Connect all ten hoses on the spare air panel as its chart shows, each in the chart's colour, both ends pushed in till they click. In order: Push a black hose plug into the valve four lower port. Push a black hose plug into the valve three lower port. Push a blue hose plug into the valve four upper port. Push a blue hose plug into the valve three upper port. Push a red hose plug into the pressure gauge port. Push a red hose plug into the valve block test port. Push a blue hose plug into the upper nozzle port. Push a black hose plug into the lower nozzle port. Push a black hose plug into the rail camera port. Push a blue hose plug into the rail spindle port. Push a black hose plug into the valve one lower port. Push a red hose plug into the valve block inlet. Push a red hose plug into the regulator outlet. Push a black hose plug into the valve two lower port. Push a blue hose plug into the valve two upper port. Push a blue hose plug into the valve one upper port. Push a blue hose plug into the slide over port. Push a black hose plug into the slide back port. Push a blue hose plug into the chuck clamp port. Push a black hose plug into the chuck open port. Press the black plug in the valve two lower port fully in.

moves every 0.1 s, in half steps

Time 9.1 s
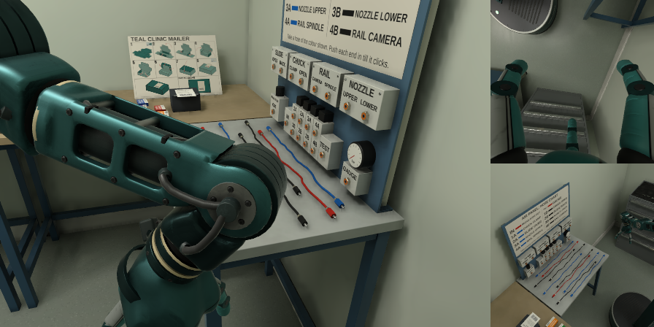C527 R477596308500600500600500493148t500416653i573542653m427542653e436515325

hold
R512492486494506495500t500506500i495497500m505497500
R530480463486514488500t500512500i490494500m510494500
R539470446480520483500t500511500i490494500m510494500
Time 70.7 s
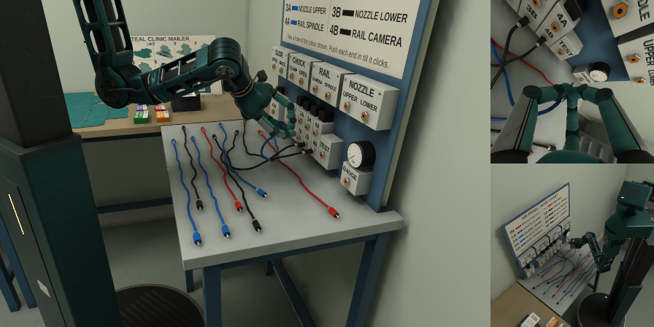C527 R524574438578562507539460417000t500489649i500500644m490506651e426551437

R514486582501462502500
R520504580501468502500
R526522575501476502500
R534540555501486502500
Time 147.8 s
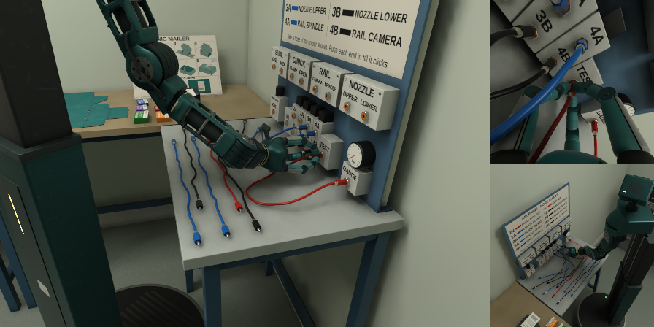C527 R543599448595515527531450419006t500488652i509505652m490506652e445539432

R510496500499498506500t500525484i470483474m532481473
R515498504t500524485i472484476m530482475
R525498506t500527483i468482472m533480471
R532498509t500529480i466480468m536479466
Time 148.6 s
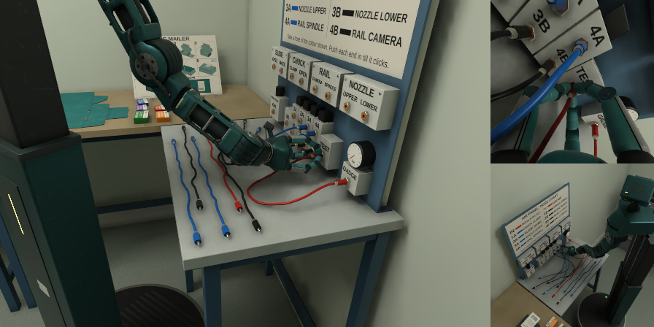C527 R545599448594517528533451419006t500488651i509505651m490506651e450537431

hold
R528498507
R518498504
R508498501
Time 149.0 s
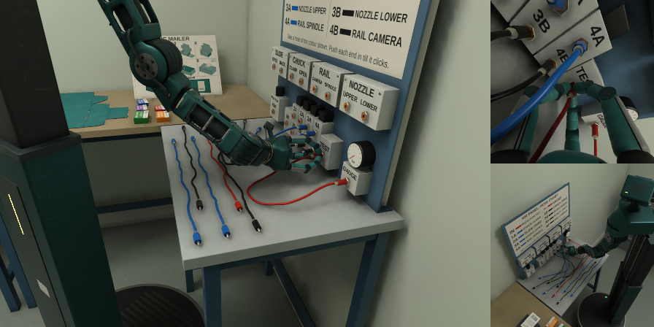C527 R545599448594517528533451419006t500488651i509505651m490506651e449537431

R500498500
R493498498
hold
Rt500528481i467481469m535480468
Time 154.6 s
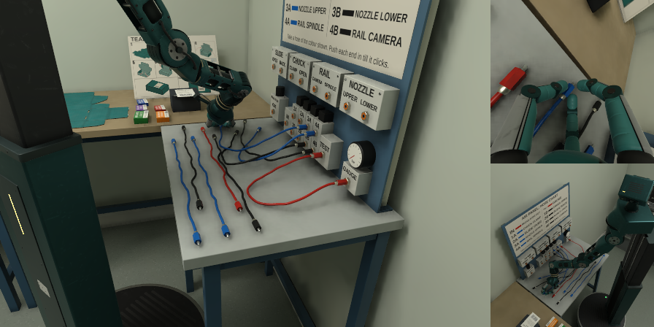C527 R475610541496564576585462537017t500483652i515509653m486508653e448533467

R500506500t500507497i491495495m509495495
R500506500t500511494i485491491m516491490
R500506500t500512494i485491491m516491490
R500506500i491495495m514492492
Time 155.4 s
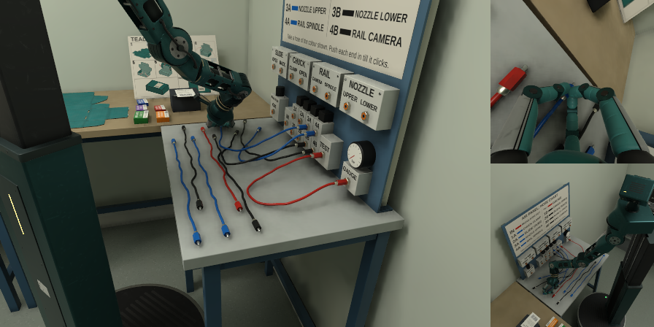C527 R475610542496564577585461536000t500488650i502501645m490506650e449533468

Ri477487478
Rt500526482
Rm534480469
hold
hold
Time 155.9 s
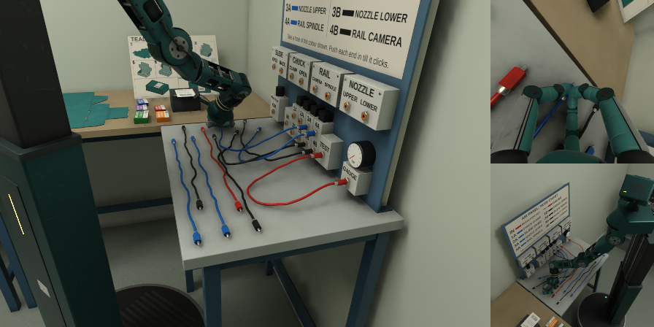C527 R475610542496564577585461536000t500489650i501501644m490506650e449533468

R499510498
R499506498
R499494496
R497480490498502501500
R498462477498508497500t500523485i481489482m532481472
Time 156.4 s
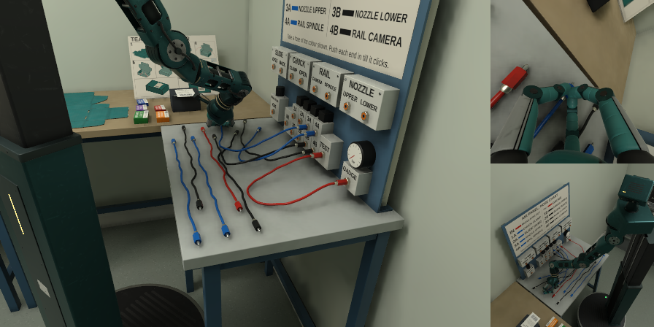C527 R475608541497565576585462536000t500489649i500500644m490506651e446535465

R497452462497516492500t500518490i486492489m526485480
R494444442497524490500t500519488i485491487m528484477
R494440425499528488500t500522486i482489483m531482473
R492442413498528487500t500525483i479488479m534480468
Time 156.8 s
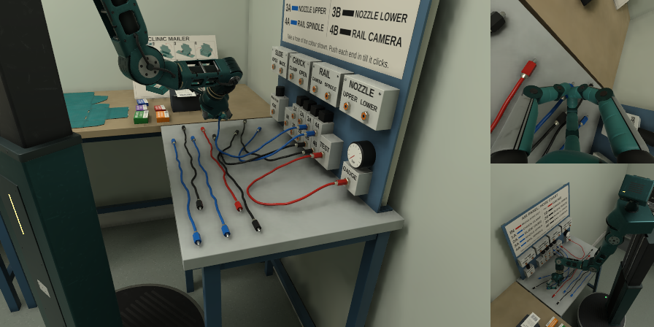C527 R475597529512566574587457524000t500489649i500500644m490506651e431542452

R494448409496530488500
R496452408496530488500t500526483i478487479m535480468
R500454407496530488500
R505458406496530488500
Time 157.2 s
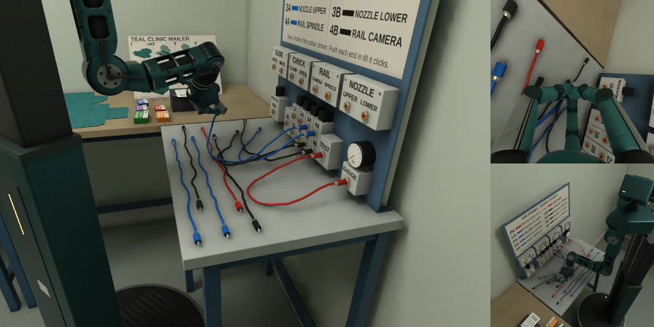C527 R474587510533567567586450508000t500489649i500500644m490506651e414544439

R509460406495530486500
R512462403495530486500
R516464405496530488500
R521468404496530488500
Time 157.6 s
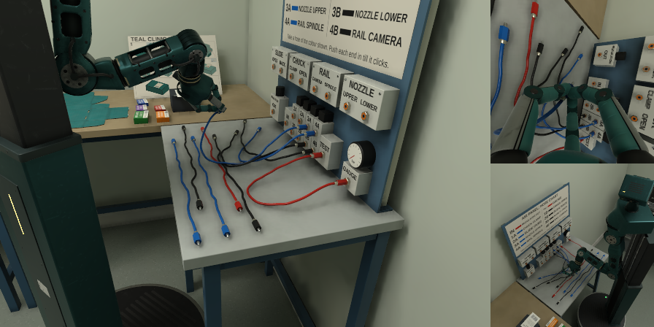C527 R477579490551565556582443492000t500489649i500500645m490506651e400543435

R524470405494530489500
R528470404494530489500i478487478m535480466
R531472404493530488500
R535474406493528490500
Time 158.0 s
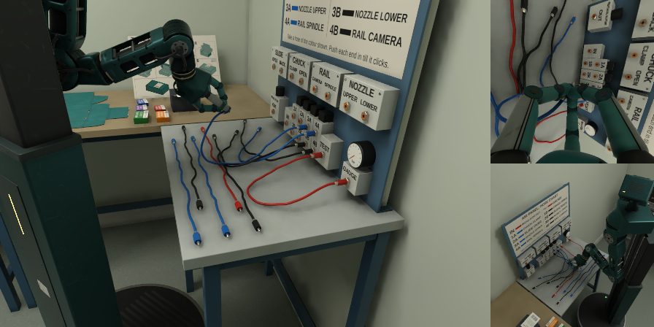C527 R483572470566562542574436478000t500489649i500500645m490506651e393541440

R539474408493528490500
R547472410493528490500
R552474413494528492500
R564474425492528493500
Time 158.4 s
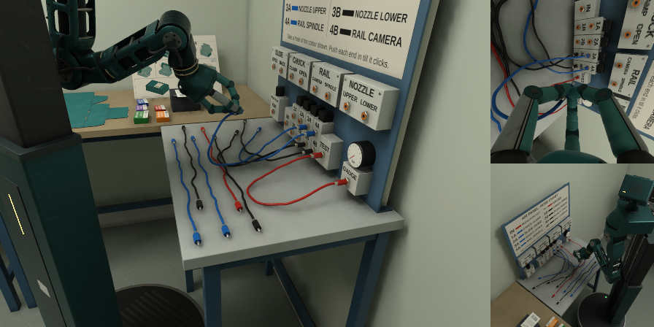C527 R492566451577559526564431467000t500489649i500500645m490506651e399542444

R576474438492528493500t500524484i479488479m534480467
R588474457494526495500t500521487i482490483m532482472
R596476468494526495500t500517491i487493489m526485479
R599478476492526496500
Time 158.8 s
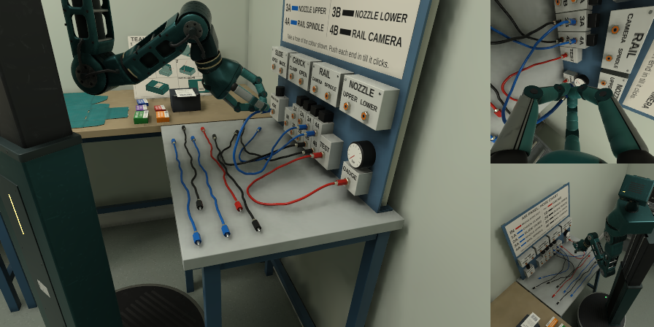C527 R510561440582557507554427459000t500489650i500500645m490506651e414544441

R598480474493526498500t500519489i485492487m528484477
R595480474495524496500t500522486i482490483m531482472
R592482473495524496500t500525483i479488479m534481468
R584484475496518498500t500526482i478487478m536480466
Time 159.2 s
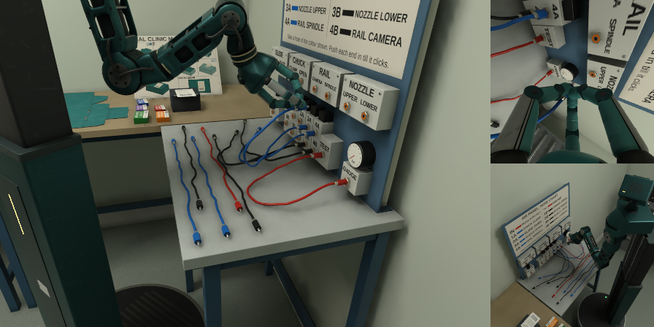C527 R530557434583555490545424453000t500489650i500500645m490506651e432543438

R572488476497512500500t500526482i477487477m536479465
R558494484
R545500496
R528502504t500525484i478488479m535480467
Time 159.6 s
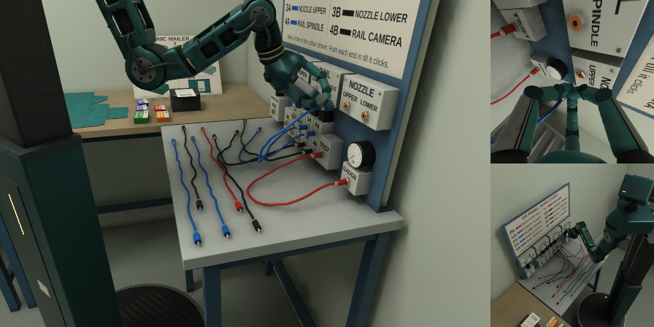C527 R543556430582555485542423452000t500489650i500500645m490506651e444539437

R512500503t500520489i484491486m530483475
Rt500518491i486492489m528485479
Rt500518490m528485478
Rt500519489i486492488m528484478
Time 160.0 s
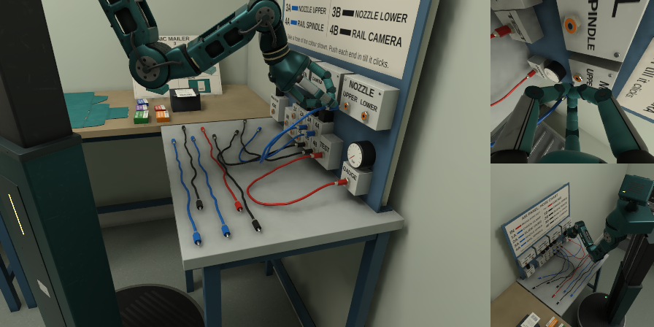C527 R545556431583554485542423452000t500489651i500500645m490506651e445539437

hold
hold
hold
hold
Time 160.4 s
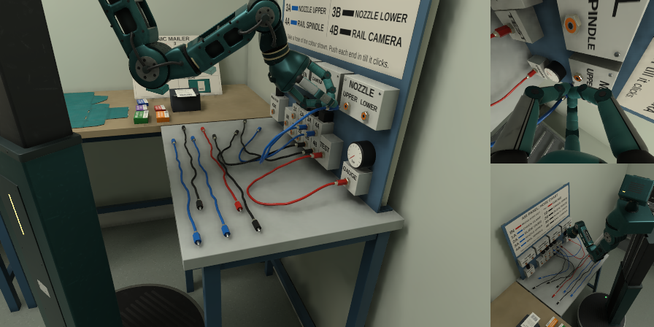C527 R545556431583554485542423452000t500489651i500500645m490506651e445539437

R508502501500506503500
R517502502498508504500
R518500504500506503500
R514500505
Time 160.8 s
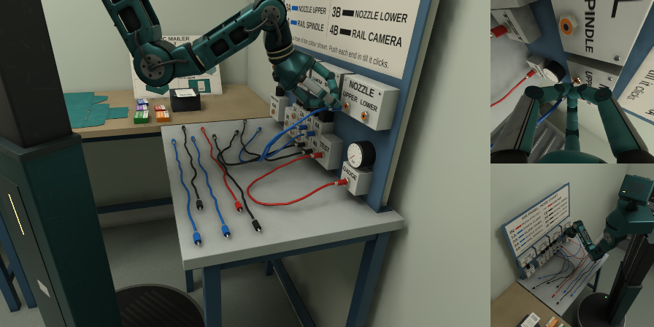C527 R547556431581556482542423451000t500489651i500500645m490506651e448538438

R512500503
R512498503
R516498505t500522486i484491486m530483476
R519498506t500525484i480489482m533481472
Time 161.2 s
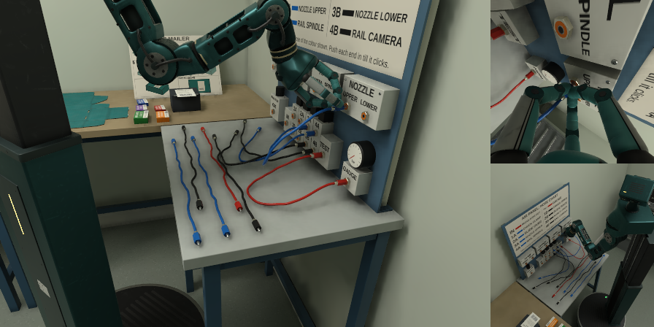C527 R549556431580556481542424450000t500489650i500500645m490506651e450537438

R518498507t500528481i478487478m536479467
Rt500529480i476486476m537479464
hold
R514500505
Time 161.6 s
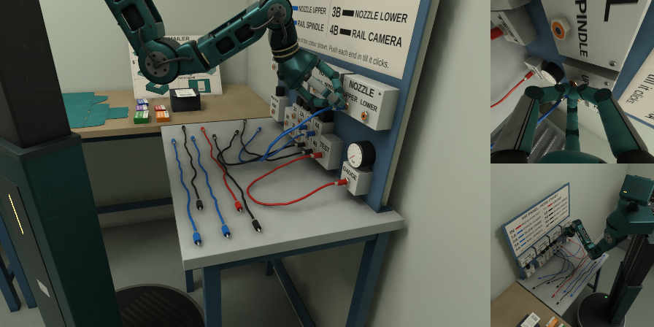C527 R549556431580557481542424450000t500489650i499500645m490506652e451537438

hold
hold
R511500504t500524484i482489482m532481471
R507502502t500509494i497499496m515491488
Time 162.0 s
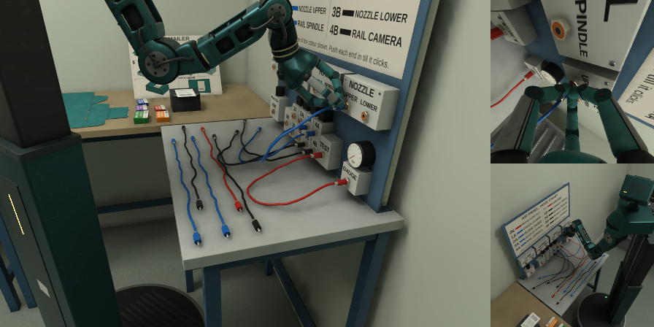C527 R549556431580556481542424450000t500489650i500500645m490506652e451537438

Rt500493501i514508506m497502499
Rt500489502i519511507m491505501
R503500500t500489503i517510507m490506502
Rm493504502
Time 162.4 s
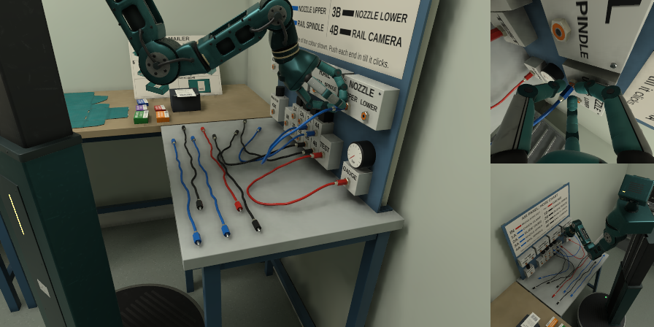C527 R549556432581556482542424451021t500478652i513507650m482510652e450537438

R498500497501494492500t500499500i509505503m498501500
R498504497504486482500t500501500i508505503
R496508495505480476500i508504503m501500500
R495510494505478474500i505503502
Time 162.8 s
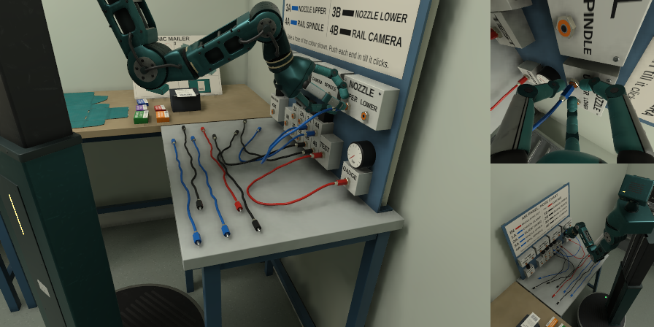C527 R549557431589546492537420453027t500478653i520511653m481511652e444539437

R494508495507480472500
R494508495507480472500i501501500
R495508494505478474500i498499499
R494510492505478474500i497498499
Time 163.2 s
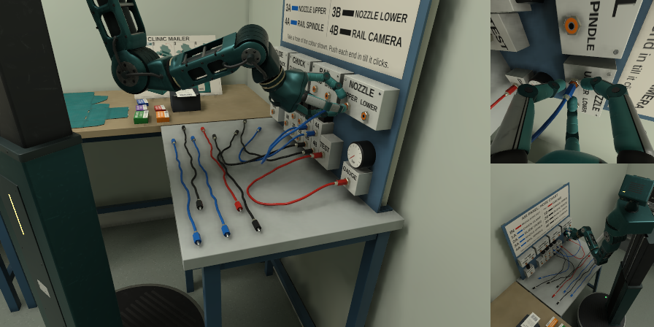C527 R548558430596528508528416454028t500479653i521512653m482511652e436542435

R495510494507480472500
R495510494506480475500
R496506495504486482500
hold
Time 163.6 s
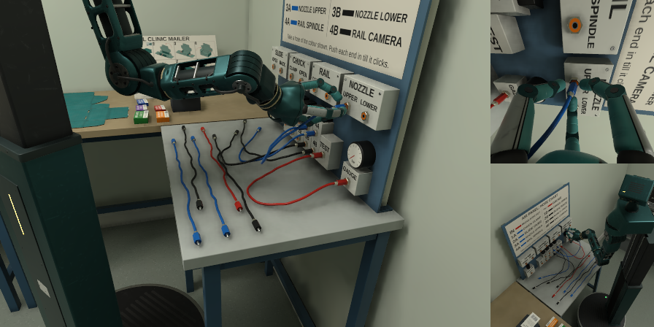C527 R548559429597512520520414454027t500479653i519511653m482511652e434542434

R500500500500498497500
Rt500501500i498499500m501500500
Rt500505500i495497500m504498500
Rt500505500
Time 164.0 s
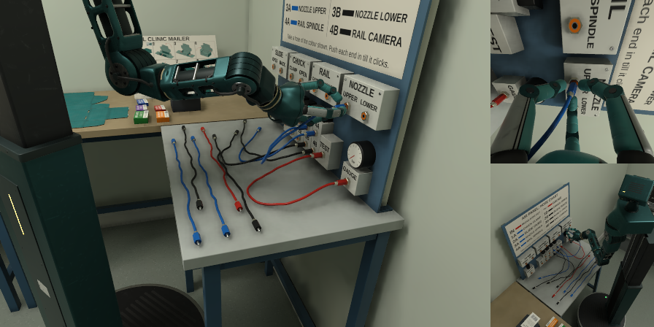C527 R548559429597512520520414454021t500482653i516509653m483510652e433542433

Rt500505500i495497500m504498500
Rt500505500i495497500m504498500
Rt500505500i495497500m504498500
Rt500503500i495497500m504497500
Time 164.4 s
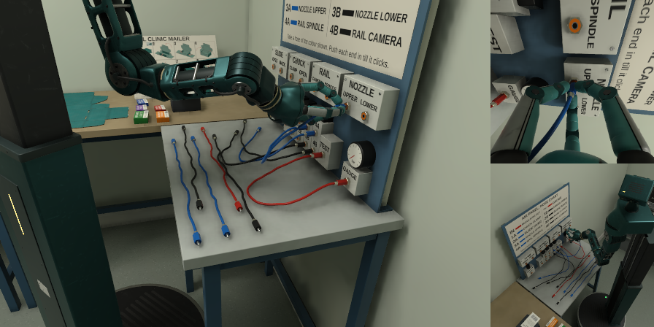C527 R548559429597512520520414454011t500486653i512507653m487507653e433542433

Rt500500499i499499499m502499500
Rt500511495i487492492m512493493
Rt500523486i472484478m526485480
Rt500533477i462478463m537479465
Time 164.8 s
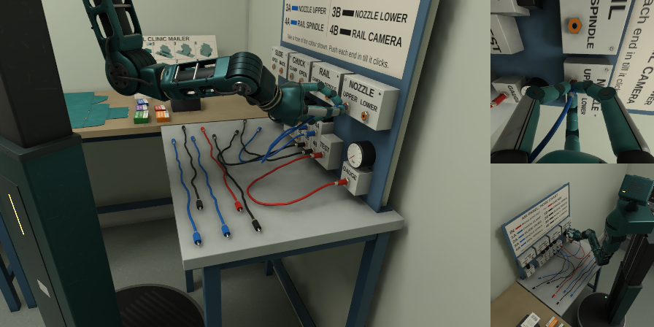C527 R548559429597512520520414454007t500488652i510506652m489506652e434542433

Rt500529480i465480468m534480470
Rt500523485i471483476m528484478
Rt500523486i471483477m527484479
hold
Ri471483477
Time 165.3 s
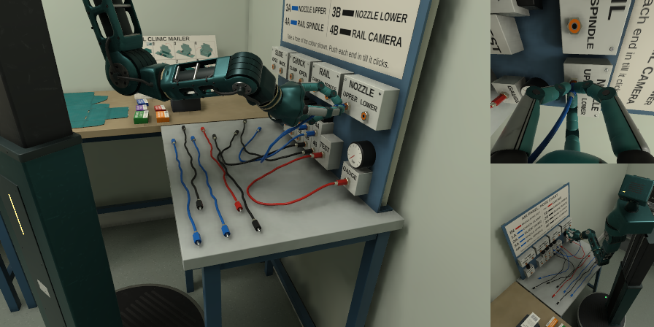C527 R548559429597512520520414454007t500489652i510506652m489506652e434542433

hold
R500502500500504500500
R502500503500506500500
R506500505500506503500t500524485i470483476m528484477
R515500506t500527482i467481471m532482473
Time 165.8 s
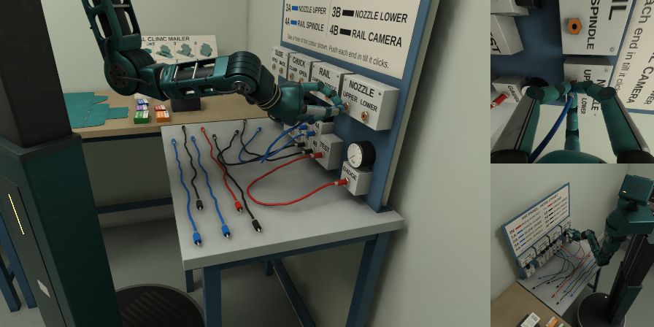C527 R548559430598512517519414453006t500489652i510506652m489506652e433542434

R522500506t500530479i464479466m535480468
R530500507t500531478i463478464m536479466
R534500509
R537500510t500531477
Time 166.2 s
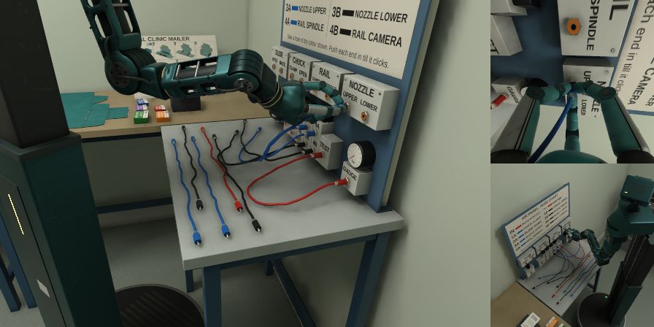C527 R549559430598513517519414453006t500489651i509505651m490506651e435542434

R533502508m536479466
hold
hold
R530502507
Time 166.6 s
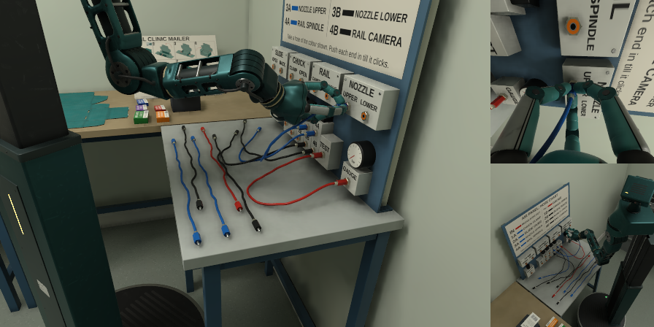C527 R550559430598513517519414453006t500489651i509505651m490506651e436542434

R522502506
R512502503
R503502500
R496502498
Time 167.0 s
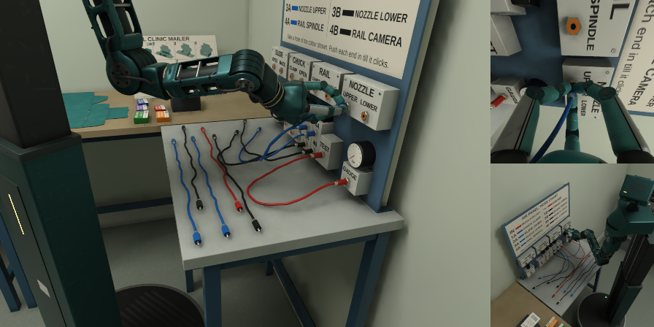C527 R549559430598513517519414453006t500489651i509505651m490506651e434542434

R494502499
hold
R494502499500500500500
hold
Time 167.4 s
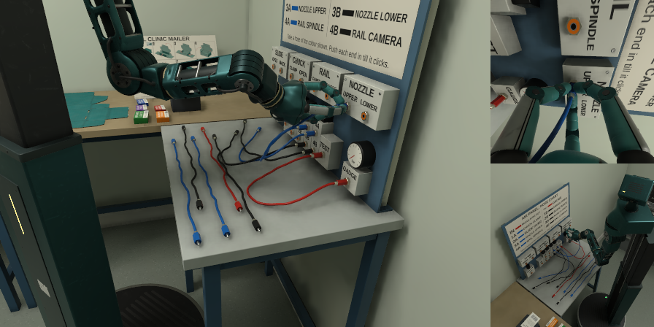C527 R549559430598512517519414453006t500489651i510506652m490506651e434542434

Rt500528481i465480468m533481470
R496502501t500514492i482490488m517490489
R498502501t500499500i499500500m501500500
R500500500i501500500m499500500
Rt500499500i501500500m499500500
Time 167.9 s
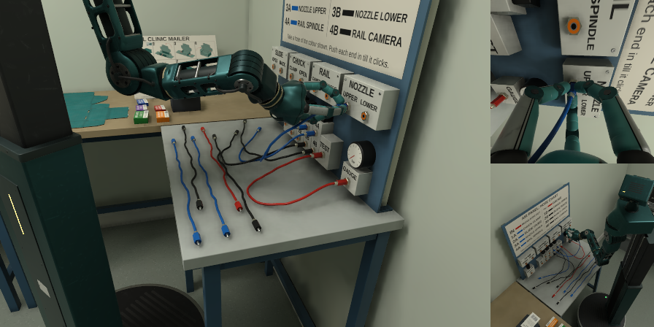C527 R549559430598512517519414453010t500487652i511507652m488507652e434542434

Rt500499499i501501499m499501499
R501500502t500497499i502501499m498501499
R487496500t500491500i508505500m493504500
R469490496t500492501i509505500
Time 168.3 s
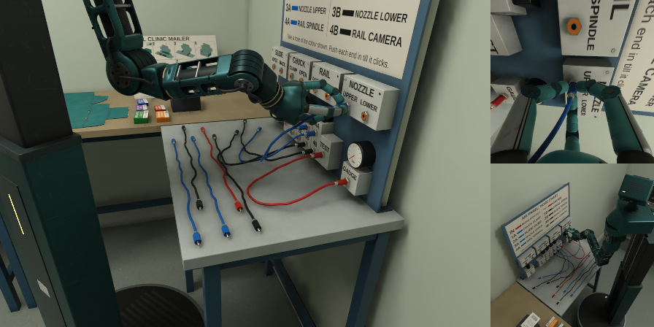C527 R548559430598513517519414453018t500482651i514508652m485509651e433542434

R447476492i506503501m495503501
R432464493
R425460506500494503500
R424460522500488510500i499500500
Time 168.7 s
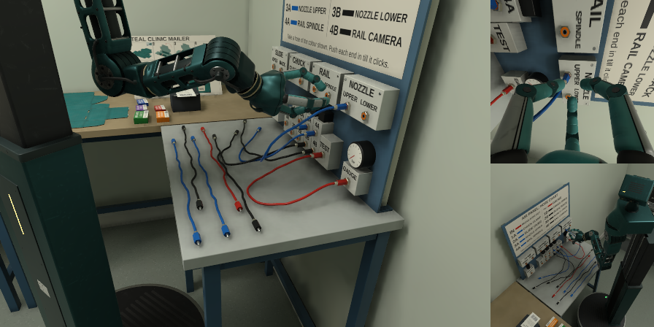C527 R535553430597514518521414453029t500477652i520512653m480511652e424544437

R438484547499482516500t500502499i497498498m502499499
R453520568499478518500t500500501i499500500m500500501
R464544582499478518500t500502500i496498499m503498499
R466548585500478517500t500507497i490494496m510494496
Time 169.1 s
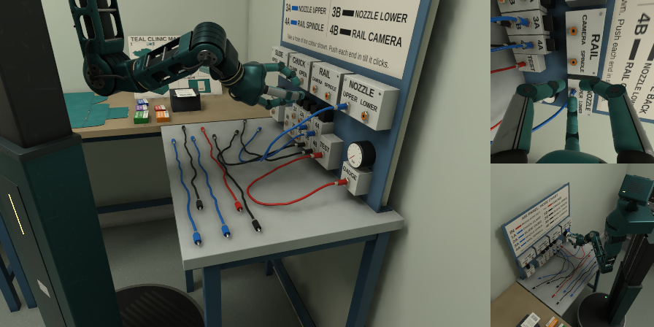C527 R524555442592525531537417458026t500478652i518511652m481511652e418544439

R464548585499476518500t500501500i500500501m500500501
R461546582499476518500t500498501m497502502
R458544581499478518500t500496502m495503502
R460544583499478518500
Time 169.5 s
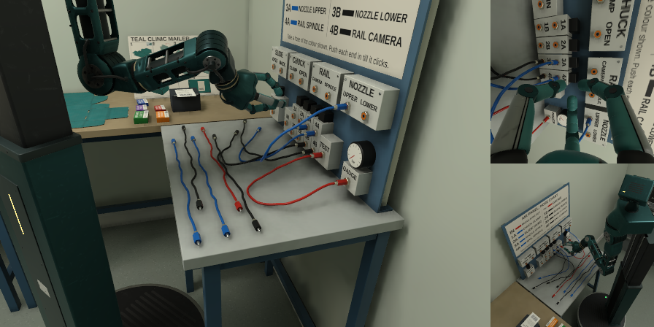C527 R516565460582537544554423466025t500479652i518510653m482510653e415544440

R460544583499478518500
R460546583500476520500
R461546582500476520500
R464546582500478517500
